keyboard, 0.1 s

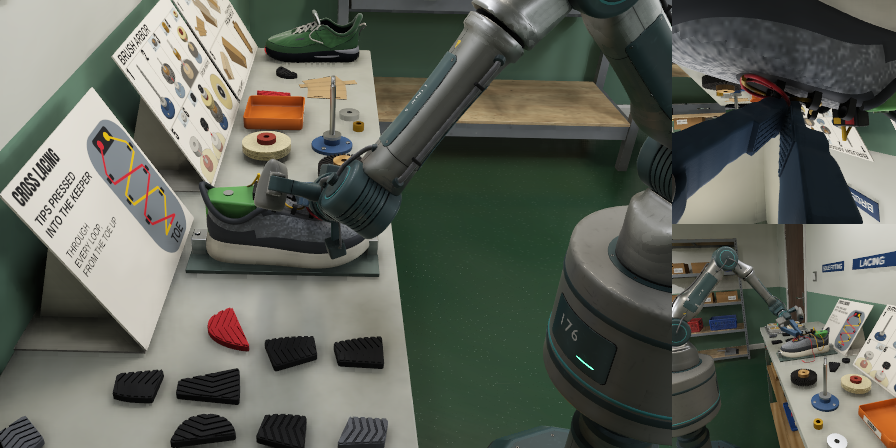R -34 537 915, -30 47 83, -94 -31 -17, 0. Base. Camera 1502, 1 54 84, 100 -2 0

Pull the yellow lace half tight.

> d1 r2 s1
